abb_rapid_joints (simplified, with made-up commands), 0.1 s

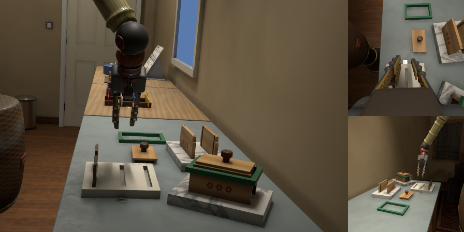R joints 30 24 17 99 29 61 -143, 520 -149 164, -2 50 -86, 100 4 1, 32. Torso joints 281. Camera 501 -1336 439, 13 97 -21, 99 -12 8
MoveAbsJ [30.5,24.0,17.5,98.6,29.4,60.5,-142.5], v10, fine, tool0;
g_MoveTo 32.3;
Set_torso [280.6];

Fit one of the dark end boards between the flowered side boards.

MoveAbsJ [34.8,22.0,19.3,101.8,27.3,59.1,-146.2], v300, fine, tool0;
